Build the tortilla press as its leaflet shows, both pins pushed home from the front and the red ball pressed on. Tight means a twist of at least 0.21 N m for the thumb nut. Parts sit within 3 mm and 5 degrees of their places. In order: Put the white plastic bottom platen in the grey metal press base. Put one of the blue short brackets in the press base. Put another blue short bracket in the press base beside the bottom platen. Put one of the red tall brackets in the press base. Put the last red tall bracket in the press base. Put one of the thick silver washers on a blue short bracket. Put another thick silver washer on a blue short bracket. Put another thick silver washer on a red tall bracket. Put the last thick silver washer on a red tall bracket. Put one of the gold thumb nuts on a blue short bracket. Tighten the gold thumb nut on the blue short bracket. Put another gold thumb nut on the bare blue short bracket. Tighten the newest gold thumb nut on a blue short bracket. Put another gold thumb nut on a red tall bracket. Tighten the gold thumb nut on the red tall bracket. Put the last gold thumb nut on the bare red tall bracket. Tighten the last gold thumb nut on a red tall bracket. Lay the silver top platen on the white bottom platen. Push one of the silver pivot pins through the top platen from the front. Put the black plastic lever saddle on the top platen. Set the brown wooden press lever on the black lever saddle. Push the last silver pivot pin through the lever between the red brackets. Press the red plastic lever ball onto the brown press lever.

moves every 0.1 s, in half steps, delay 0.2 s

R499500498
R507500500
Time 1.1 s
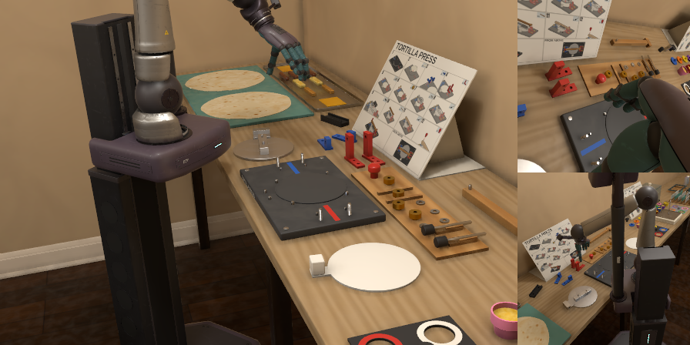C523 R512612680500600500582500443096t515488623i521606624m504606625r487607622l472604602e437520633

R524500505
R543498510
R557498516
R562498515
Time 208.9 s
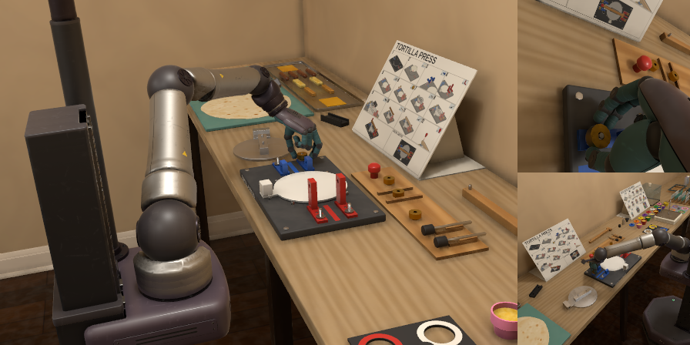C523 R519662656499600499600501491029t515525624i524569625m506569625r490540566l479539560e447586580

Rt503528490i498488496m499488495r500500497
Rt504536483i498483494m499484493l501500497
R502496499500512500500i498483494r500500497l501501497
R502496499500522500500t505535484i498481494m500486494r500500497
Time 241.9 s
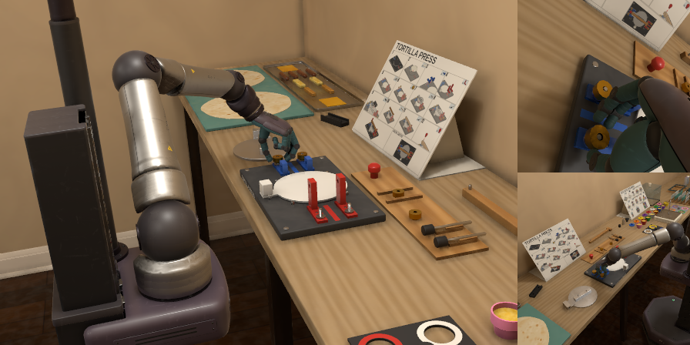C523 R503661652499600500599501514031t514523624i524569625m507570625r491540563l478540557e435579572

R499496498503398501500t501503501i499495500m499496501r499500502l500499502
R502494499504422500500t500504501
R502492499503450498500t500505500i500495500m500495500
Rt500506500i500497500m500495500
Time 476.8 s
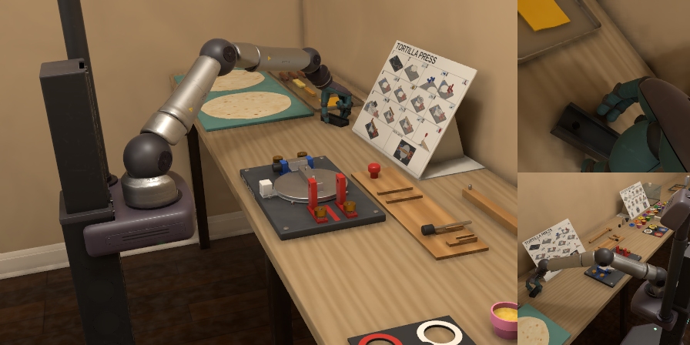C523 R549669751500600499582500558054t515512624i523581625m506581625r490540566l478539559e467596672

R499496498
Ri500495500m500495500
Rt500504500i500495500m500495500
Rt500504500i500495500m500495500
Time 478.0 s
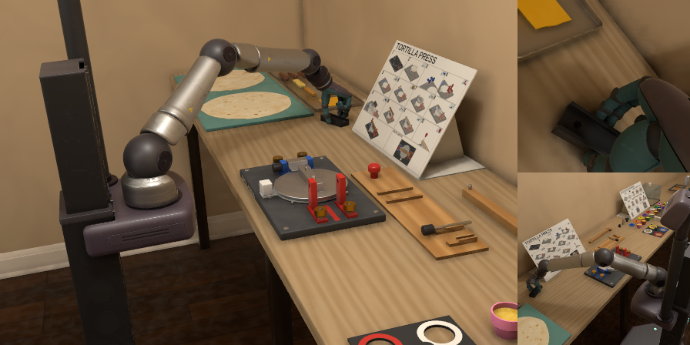C523 R549669751500600499582500558034t515520625i524569625m506570626r490540566l478539559e467596672

Rt501514497m500492497r500500497
Rt501514497i499492498m499491497r500500497l501501498
Rl501501498
Rr500500497l500500498
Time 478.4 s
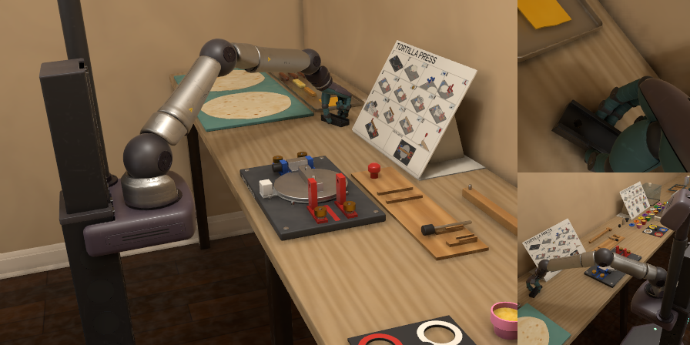C523 R549669751500600499582500558031t515523624i524569625m506569625r490540563l479539557e467597672

Rm500492498r500500497l500500498
R498494497
R498482497t500515497i499493499r500501497l500501498
R498464497
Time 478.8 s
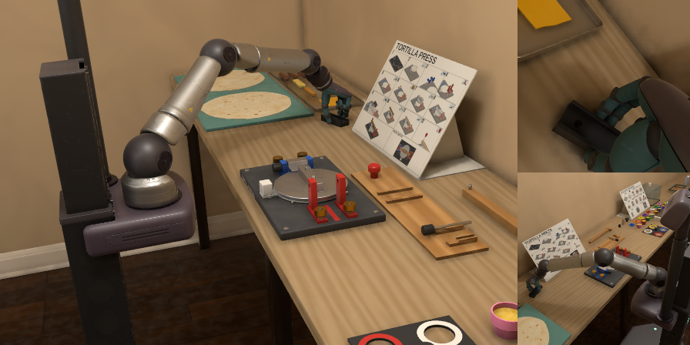C523 R549669751500600499582500558031t515523624i524569625m506569625r491540560l479540554e467597672

R498440497
R491420492r499501499l500501499
R470408476
R446410457e444420467
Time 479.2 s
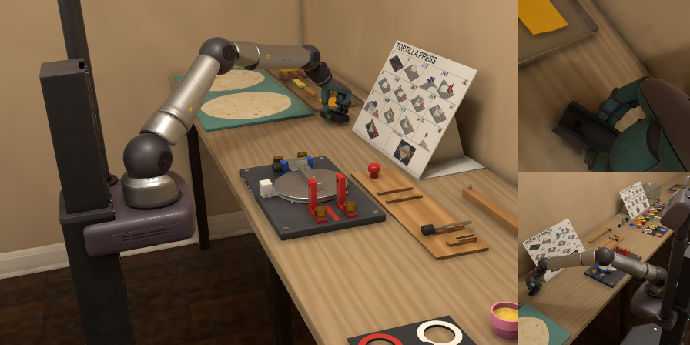C523 R549664751500600499582500558031t515523624i523569625m506569626r491541557l479541552e466595671

R420430440r500502499e423402454
R407454429e415404447
R407478429501500502500e420416444
R414492434
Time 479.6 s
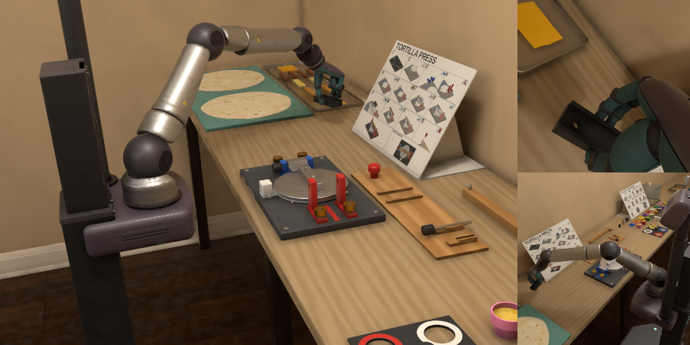C523 R542650745500600500581500558031t515523624i523569625m506569626r490542556l478542551e458582665

R429498444
R443498457
R465498471
hold
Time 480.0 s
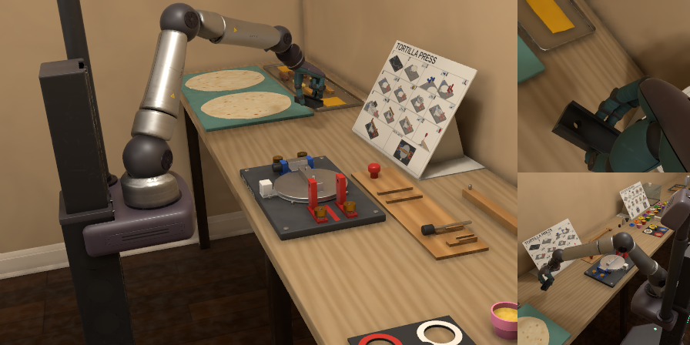C523 R526647734500600500581500558031t515523624i523569625m506569626r490543556l478542551e445569656

R494498494
hold
hold
hold
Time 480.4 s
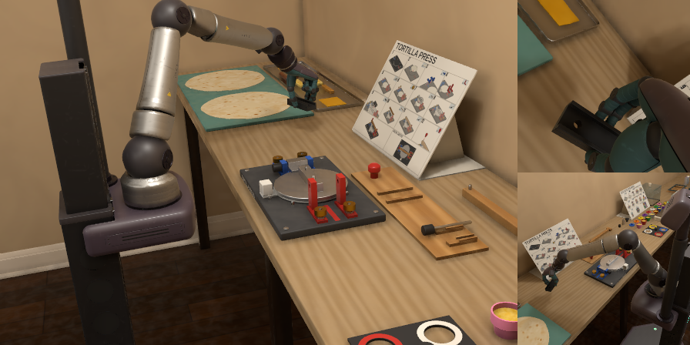C523 R522647731499600500582500558031t515523624i523569625m506569626r490543556l478542551e442566653

B500499500
B500495500
B499486500
B499475499
B499465499
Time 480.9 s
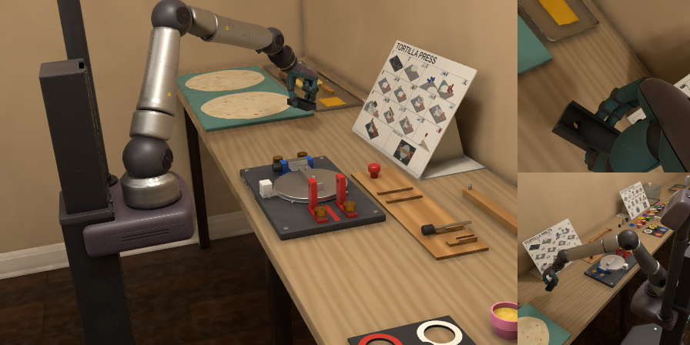C523 R522648730499600500581501558031t515523624i523569625m506569626r490543556l478542551e442566652

B500456499
B499448499
B499441499
B499435498
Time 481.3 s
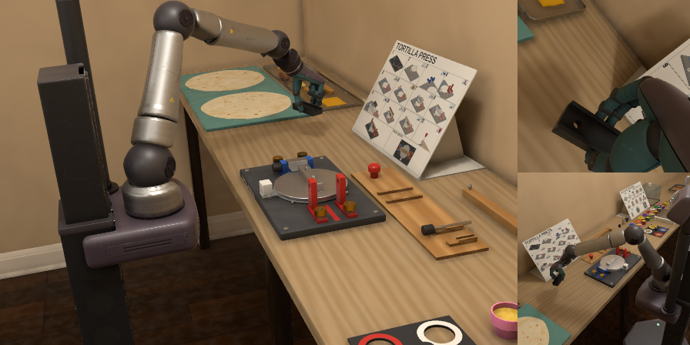C523 R527647715499600500582501558031t515523624i523569625m506569626r490543556l478542551e446566639

B499431498
B499429498
B499428499
B499429499
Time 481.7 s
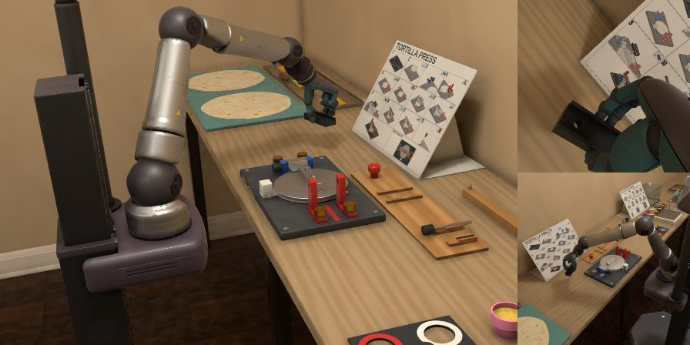C523 R535647688499600500582501557031t515523624i523569625m506569626r490543556l478542551e453566614

B499431498
B499435498
B499440498
B499446499
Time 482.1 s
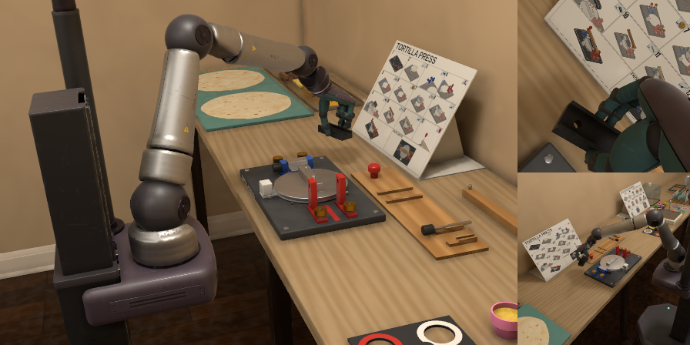C523 R543647659499600500582500557031t515523624i523569625m506569626r490543556l478542551e461566586

B499454499
B499463499
B500472499
B500482500
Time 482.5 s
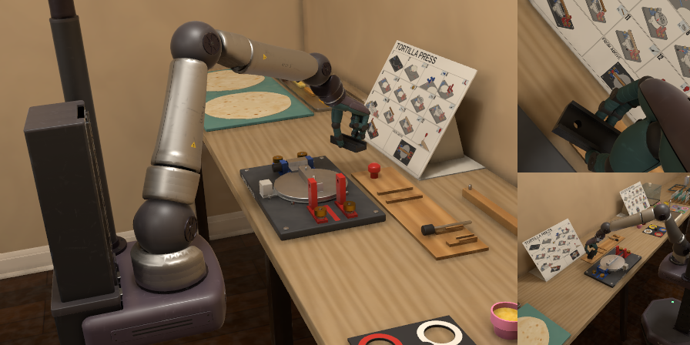C523 R549647638499600500582500557031t515523624i523569625m506569626r490543556l478542551e467567564

hold
hold
hold
hold
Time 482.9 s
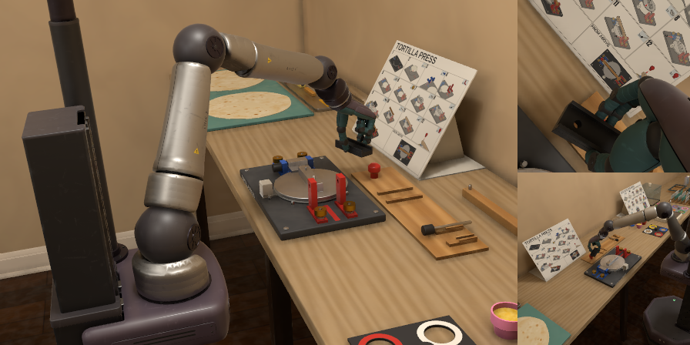C523 R550647632499600500582500557031t515523624i523569625m506569626r490543556l478542551e469567556

hold
hold
hold
hold
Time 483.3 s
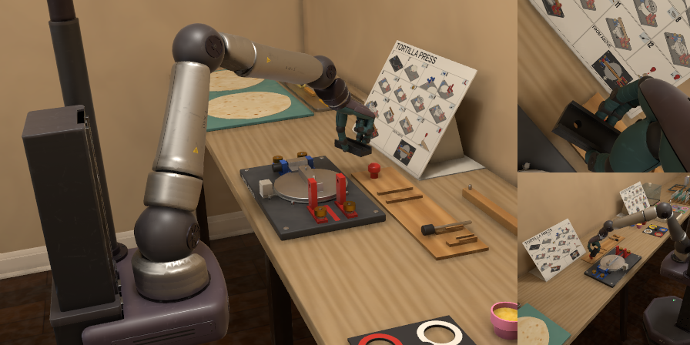C523 R550647632499600500582500557031t515523624i523569625m506569626r490543556l478542551e469566556

R483496487500504500500
R466494476500510500500
R438490460500518500500
R418488445499526498500
R402488434499534498500
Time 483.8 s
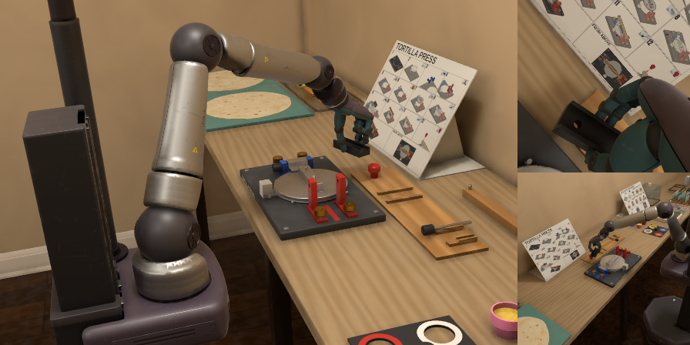C523 R548647631499600500584501555031t515523624i523569625m506569626r490543556l478542551e467565555

R395488429499538498500
R404494433500534500500
R420504444498528501500
R450520464498518501500
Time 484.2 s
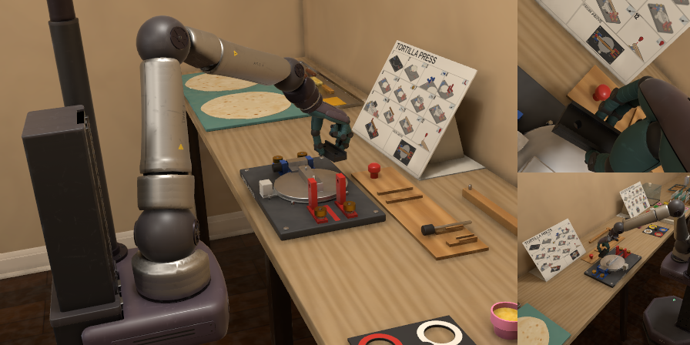C523 R533645621500600500592500539031t515523624i523569625m506569626r490543556l478542551e452560548

R476530482
R493526492
hold
R499502498
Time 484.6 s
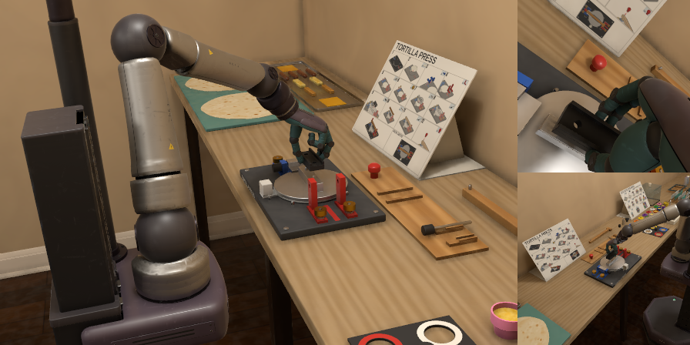C523 R522648614500600500596500527031t515523624i523569625m506569626r490543556l478542551e444558543

hold
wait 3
R500498500
hold
hold
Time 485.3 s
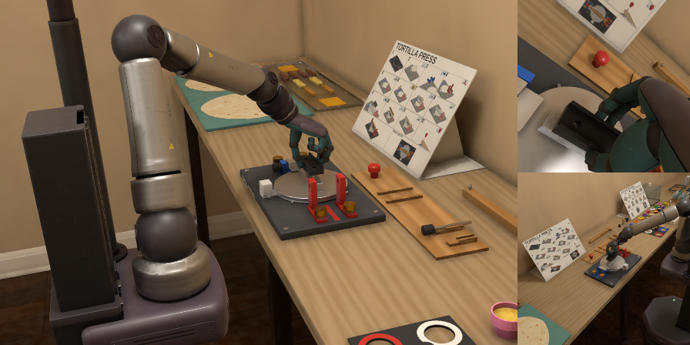C523 R522650614500600500596500527031t515523624i523569625m506569626r490543556l478542551e444559544

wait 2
R498502497
R498504497503502501500
R498506497
R498506497503502501500
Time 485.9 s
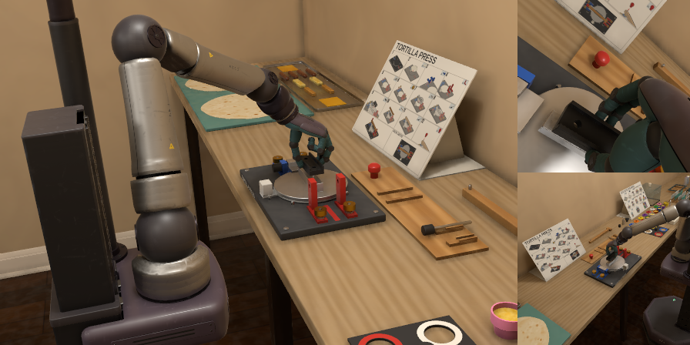C523 R522650614500600500596500527031t515523624i523569625m506569626r490543556l478542551e444559544

R498508497
R498512497
R501512497
R501514497
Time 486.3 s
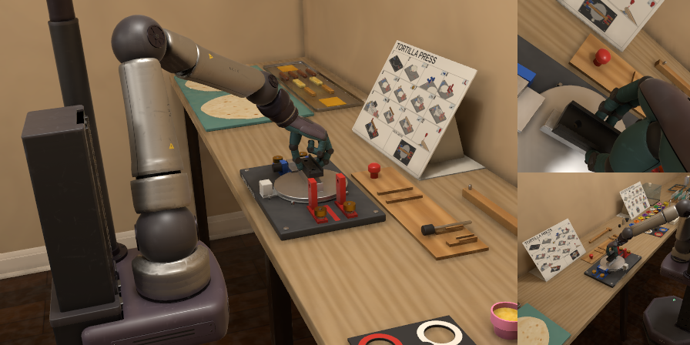C523 R522652614499600501597500526031t515523624i523569625m506569626r490543556l478542551e444559544

R501512497
R499512498
R499508498
hold
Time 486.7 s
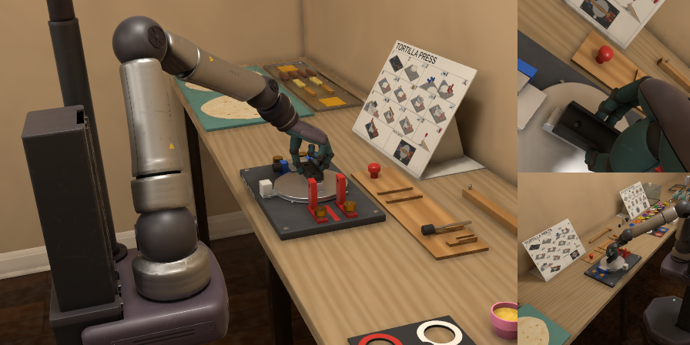C523 R522654614499600501597500526031t515523624i523569625m506569626r490543556l478542551e444560546

R499498498
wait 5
Rt501509498i500496499m500495498
Rt500501500i500499500m500499500
Rt500498500i500502500m500502500
Rt500497500i500504500m500504500
Rt500493500i500509500m500509500r500499501l500499501
Rt500490500i500511500m500512500r500500503l500498504
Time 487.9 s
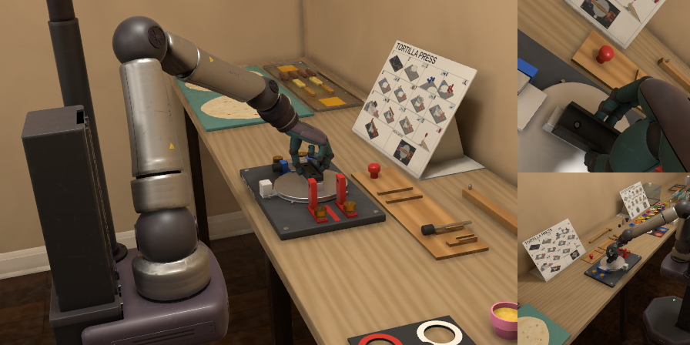C523 R522654614499600501597500526034t515521625i524569626m506569626r490543556l478542551e444560546

Rt500494500m500508500r500499505l500499503
Rr500497505l501499505
Ri500501500r500498505l501499504
Rr500499504l501499504
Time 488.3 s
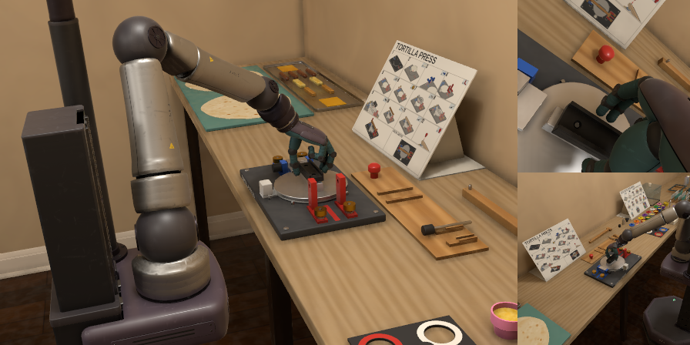C523 R522654614499600501597500526053t515512624i524580626m506581626r490543559l478540554e444560546

Rr500500502l500500502
Rr500500502l500500502
Rr500500502l500500501
hold
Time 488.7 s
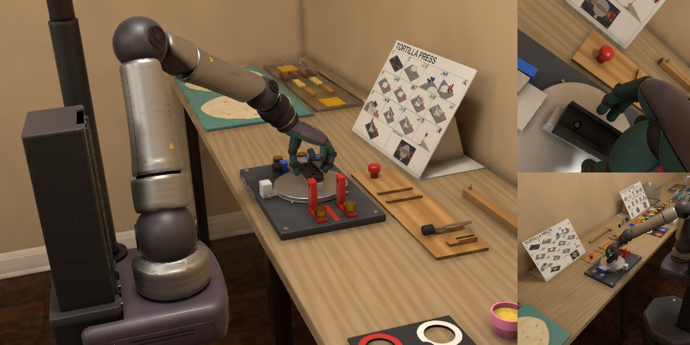C523 R522654614499600501597500526054t515512624i524581626m506581626r490540565l479539559e444560546

hold
R499474498
R506452494t500505500i500495500m500495500
R533438481
R566446462t500505500i500495500m500495500
R603464446i500499500
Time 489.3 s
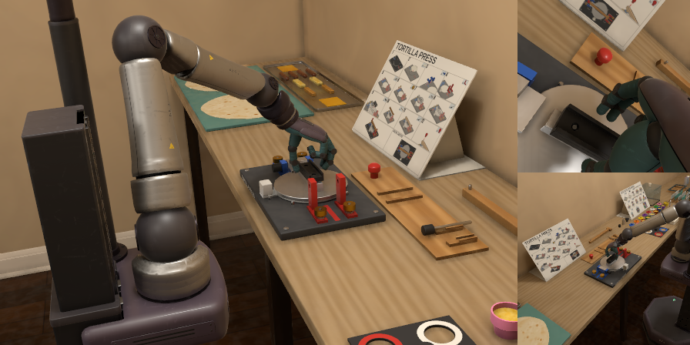C523 R523650614499600501597500526049t515514624i524579626m506579626r490540566l479539560e445558543

R626482438t501508499i500496499m500496499r500500498l500500498
R638494431t500502500i500498500m500498500r500499500l501500500
R639498430t500499500i500499500m500501500
R641498429i500501500m500502500r500500501l500500501
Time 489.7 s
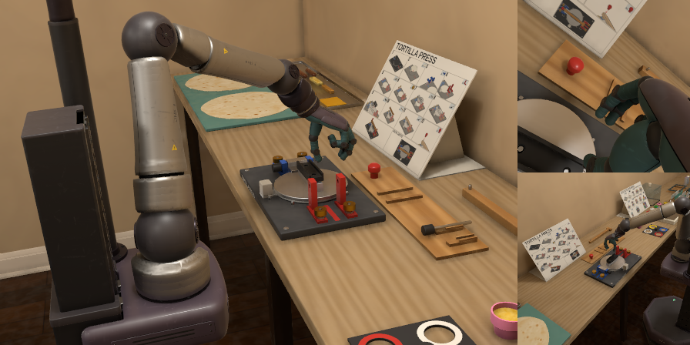C523 R537644607499600501597500526041t515519624i523576625m506575625r490540566l479539559e451557541

R639498430t500498500i500501500
R641498429
R639498430501500497500
R640498427
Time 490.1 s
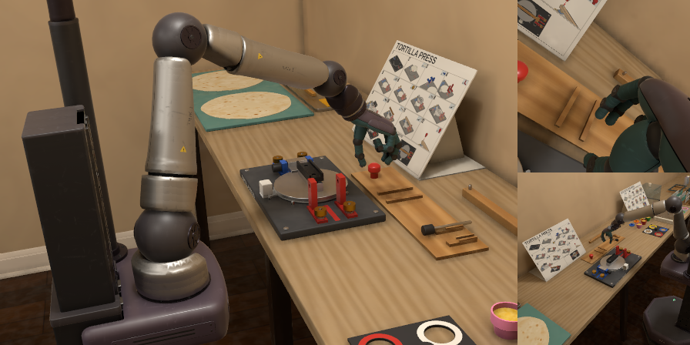C523 R561644595499600501597501526042t515518624i524575625m506575625r490540566l479539560e464559544

R638498428
R638498428499500498500
R637498429
R632498432
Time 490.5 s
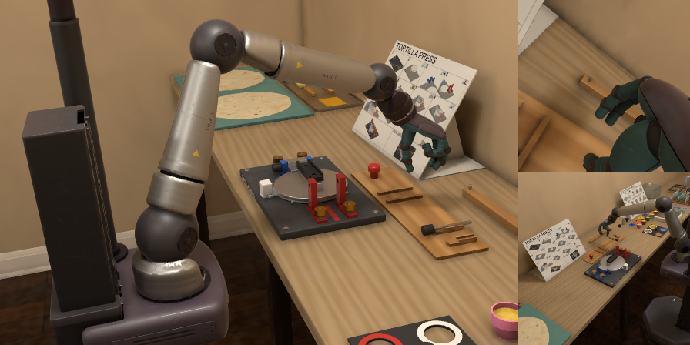C523 R586644583500600501596500526042t515518624i524575625m506575625r490540566l478539560e481564544

R623498437
R606500444
R587502455
R558512469
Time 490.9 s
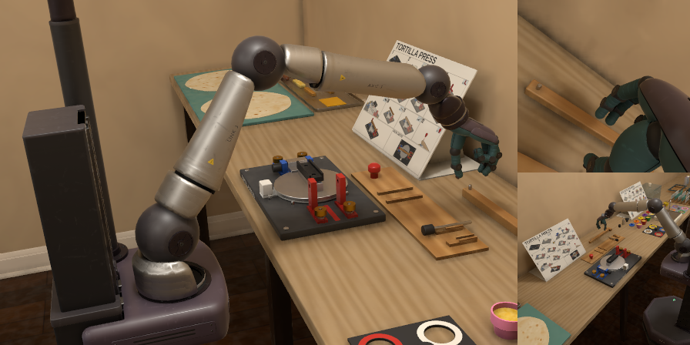C523 R609644572500600500596500526042t515518624i524575625m506575625r490540566l478539560e499573541

R533520481
R513520490
R502510496
hold
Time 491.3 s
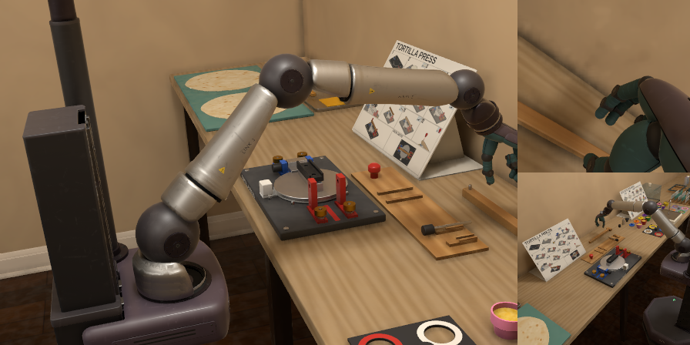C523 R621646566500600500596500526042t515518624i524575625m506575625r490540566l478539560e509580539

hold
hold
R502518496500498500500
R507538492
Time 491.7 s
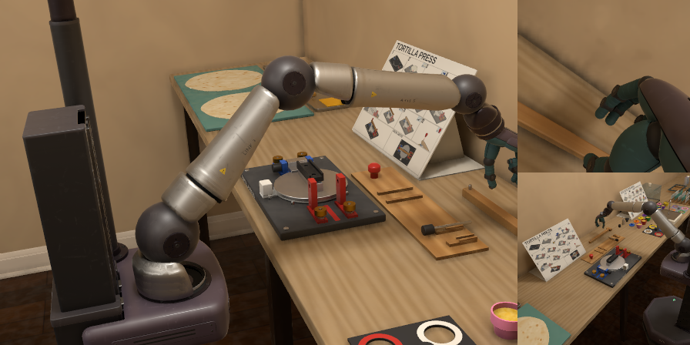C523 R622647565500600500596500526042t515518624i524575625m506575625r490540566l478539560e510581538

R512560489
R514568488e524528505
R508570491e523528508
R503566494
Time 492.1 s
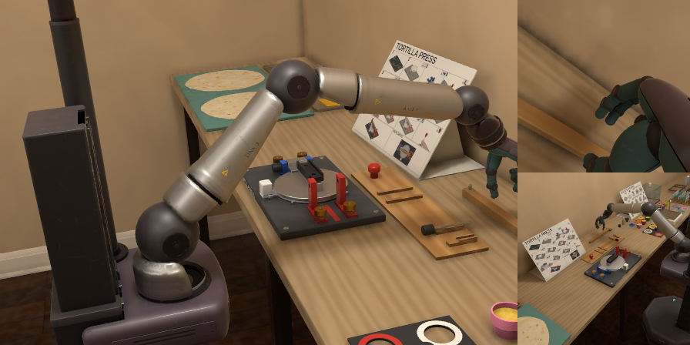C523 R623654564500600500596500527042t515518624i524575625m506575625r490540566l478539560e512582538

R500554496
R500540496
R499522498
hold
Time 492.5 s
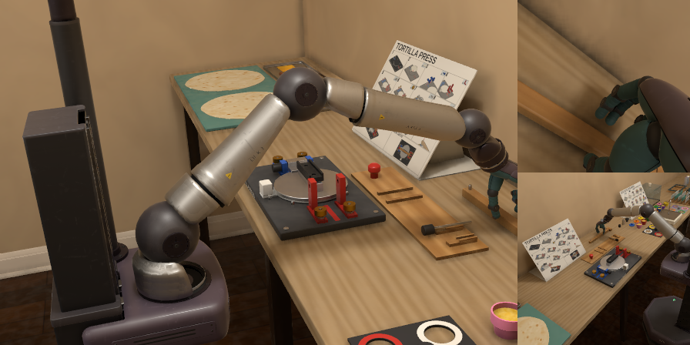C523 R624665564500600500596500527042t515518624i524575625m506575625r490540566l478539560e515586539

hold
Rt500505500i500495500m500495500
R499498498
Rt500505500i500495500m500495500
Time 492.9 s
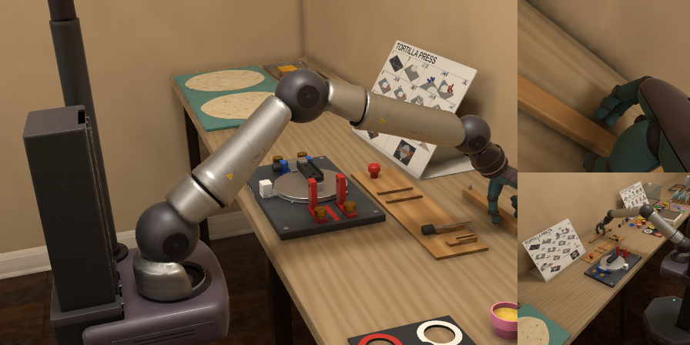C523 R624667564500600500596500527040t515519624i524574625m506574625r490540566l478539560e516587539

Rt500504500i500495500m500495500
Rt500504500i500495500m500495500
Rt500504500i500495500m500495500
Rt500504500i500495500m500495500
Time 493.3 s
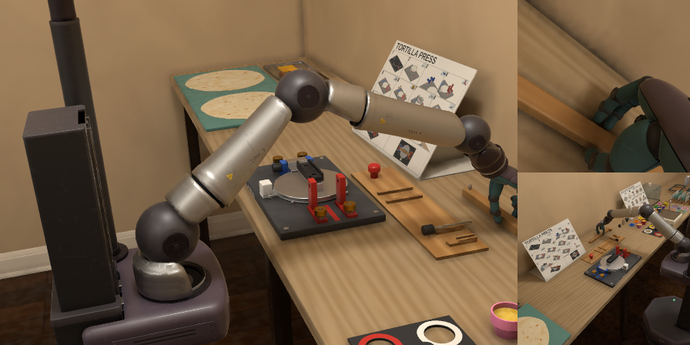C523 R625667564500600500596500527029t515524624i524568625m506568625r490540566l478539560e516587539

Rt500499500i500495500m500495500
Ri500495500m500495500
Rt500505499i500498499m500499499
Rt501514497i499498499m500498499r500500498l501500498
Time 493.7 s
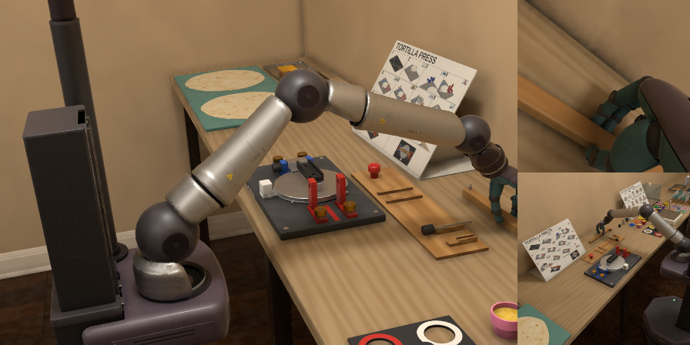C523 R625667564500600500596500527022t515525625i524563626m506563626r490540566l478539560e516587539

Rt502521495i499495498m500496498r500500497
Ri499493498m500494497l501500497
Ri499491497m499491496r500500497
Rt501517495i499490497r500500497l501500497
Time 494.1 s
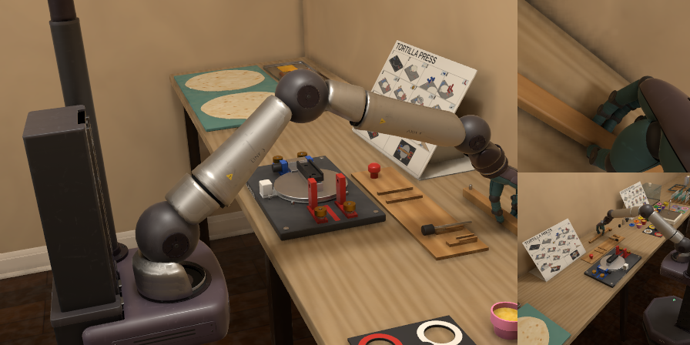C523 R625667564500600500596500527019t515529624i524563625m506563625r490540564l479539558e516587539

Rr500500497
Rr500500497l500500498
Rr500500497l500500498
R499494498
R499480498r499501498l500501498
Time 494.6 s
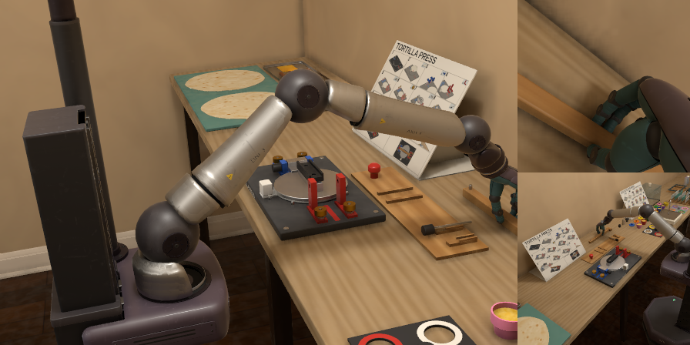C523 R625667564500600500596500527019t515529624i524563625m506563625r491540560l479539554e516587539

R497458499
R494430501
R483410507m500492497r500501499l500501499
R457404522
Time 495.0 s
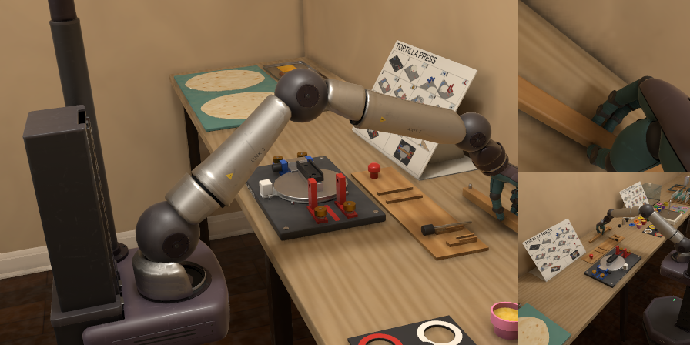C523 R625665564500600500596500527019t515529624i524563625m506563625r490540558l479540552e515587539

R429414541
R399440558r500502499l500501499
R388464566
R389484563
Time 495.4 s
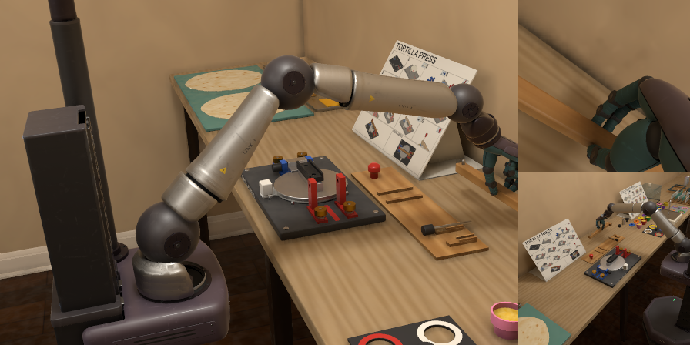C523 R619650567500600500596500527019t515529624i524563625m506563625r490541557l478541551e508579540

R398494558
R413498550
R431498540
R456498523
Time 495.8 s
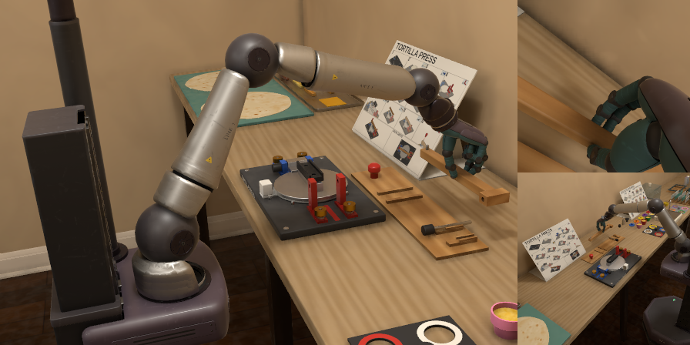C523 R598646580500600500596500527019t515529624i524563625m506563625r490543556l478542551e490568545

R478498510
hold
hold
hold
